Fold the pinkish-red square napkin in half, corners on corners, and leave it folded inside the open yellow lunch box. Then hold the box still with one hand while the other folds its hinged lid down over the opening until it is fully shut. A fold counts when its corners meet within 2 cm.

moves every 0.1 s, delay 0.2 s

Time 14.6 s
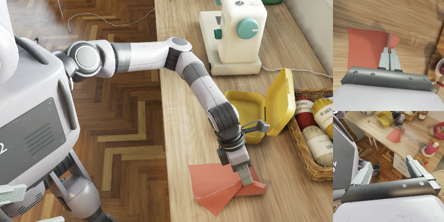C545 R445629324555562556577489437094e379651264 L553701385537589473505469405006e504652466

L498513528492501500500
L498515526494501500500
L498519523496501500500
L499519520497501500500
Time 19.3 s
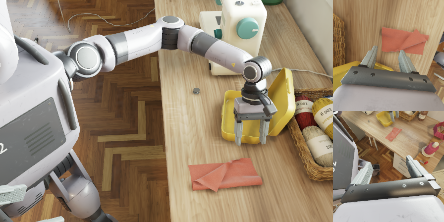C545 R445630324555563556577489437094e379651264 L558693409502594466400500495060e501642474

hold
L501502499500500500496
L502513495500497501500
L504525490500494502500
L505536486499491502500e506513489
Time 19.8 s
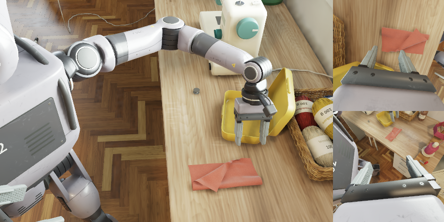C545 R445629324555563556577489437094e379651264 L558693409502594466400500495060e501643474

L506541484499490502500
L505537486499492502500
L503530489500495501500
L502524491
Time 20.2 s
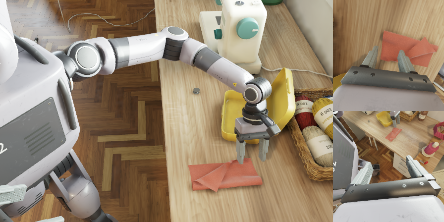C545 R445629324555563556577489437094e379651264 L560708403502594466402496482056e503649469

L501519492
L500512496
hold
hold
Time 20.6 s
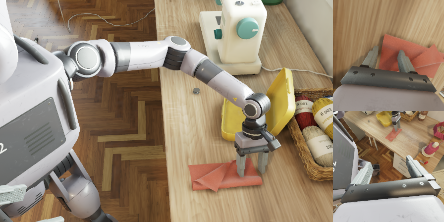C545 R444629324555562556577489437094e379651264 L561717400504594466402496479056e504654465

L498507497499501501493
L496507497499501501486
L495507497
L493507496500501502478
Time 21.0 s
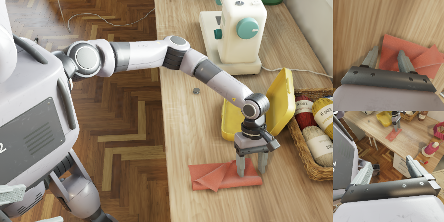C545 R444629324555562556577489437094e379651264 L561717400505594466402497479056e504654465

L492507497
L493507498500501501490
L493507499500501501490
L494507499500500501495
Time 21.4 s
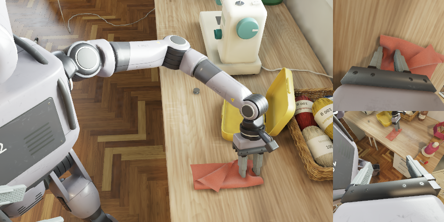C545 R445629324555562556577489437094e379651264 L559717399503594466402496479025e504654465

L493507499
L493507499500500501490
L493507500
L494507500
